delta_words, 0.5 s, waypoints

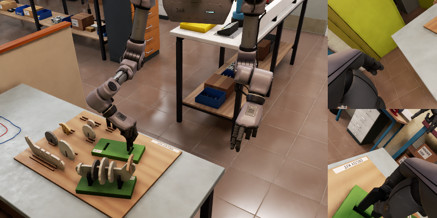R -172 877 1067, 7 99 -7, 95 -9 -29, 2, tips 15 36 124, 21 54 126, 5 54 125, -12 43 56, -28 40 51. L 257 752 897, -2 100 -4, 50 5 86, 96, tips 15 12 123, 26 -105 124, 5 -106 125, -11 -40 66, -27 -38 60. Base. Camera 983, -2 56 83, 100 3 0

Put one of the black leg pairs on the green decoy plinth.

R down 8 ccw 1 close 2t506537480i498475488m500484490r500500500l500500500 L right 0 tipaway 0t500500500i500500500m500500500r500501501l500500500 B500500500
